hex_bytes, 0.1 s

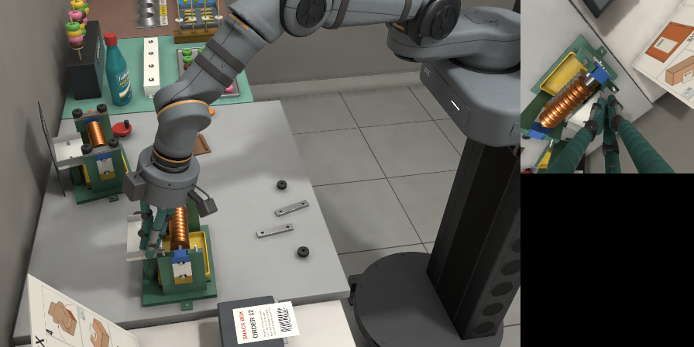R -202 712 650, -28 96 -6, 17 -2 -99, 7. Base. Camera 821, 0 64 77, 100 0 0

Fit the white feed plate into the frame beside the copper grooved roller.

806800815800800800FFF800800800
